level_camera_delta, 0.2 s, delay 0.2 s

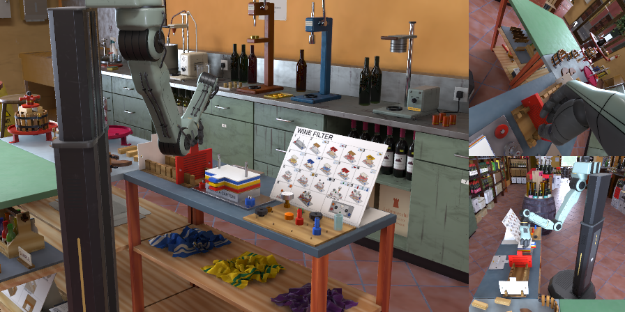R -158 578 2320, 27 96 9, -86 20 48, 12, tips 19 40 149, 30 72 150, 9 71 150, -13 49 79. Base. Camera 763, 0 27 96, 100 1 0

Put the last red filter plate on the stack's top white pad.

R489482549502528533501t500500500i500500500m499501500r500500500 B500500500
